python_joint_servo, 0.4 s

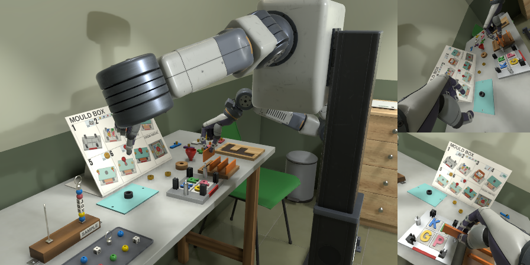R joints -21 13 -17 135 5 -71 26, 356 -107 135, -1 28 -96, 100 3 0, 1, tips 15 40 125, 24 56 126, 7 56 126, -10 41 59, -21 40 54. L joints 45 76 -66 126 68 -36 -11, 444 224 232, 20 -1 -98, -51 85 -11, 27, tips 16 -18 124, 15 -76 126, 6 -43 74, -9 -40 66, -21 -39 60. Torso joints 859. Base. Camera -198 970 574, 46 -83 -30, -87 -49 1
right.servo_j([-0.359, 0.227, -0.299, 2.353, 0.094, -1.241, 0.458])
right.gripper.move(0.001)
right.move_thumb(0.015, 0.040, 0.125)
right.move_index(0.024, 0.056, 0.126)
right.move_middle(0.007, 0.056, 0.126)
right.move_ring(-0.010, 0.041, 0.059)
right.move_little(-0.021, 0.040, 0.054)
left.servo_j([0.789, 1.324, -1.148, 2.203, 1.188, -0.636, -0.187])
left.gripper.move(0.027)
left.move_thumb(0.016, -0.018, 0.124)
left.move_index(0.015, -0.076, 0.126)
left.move_middle(0.006, -0.043, 0.074)
left.move_ring(-0.009, -0.040, 0.066)
left.move_little(-0.021, -0.039, 0.060)
torso.move(0.859)
base.move(0.000, 0.000, 0.000)

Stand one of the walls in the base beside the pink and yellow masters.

right.servo_j([-0.410, 0.218, -0.561, 2.294, -0.166, -1.137, 0.647])
right.gripper.move(0.000)
right.move_thumb(0.016, 0.048, 0.122)
right.move_index(0.023, 0.051, 0.124)
right.move_middle(0.006, 0.052, 0.124)
right.move_ring(-0.010, 0.042, 0.057)
right.move_little(-0.020, 0.040, 0.053)
left.servo_j([0.789, 1.323, -1.148, 2.204, 1.187, -0.637, -0.186])
left.move_index(0.015, -0.076, 0.125)
left.move_little(-0.021, -0.039, 0.059)
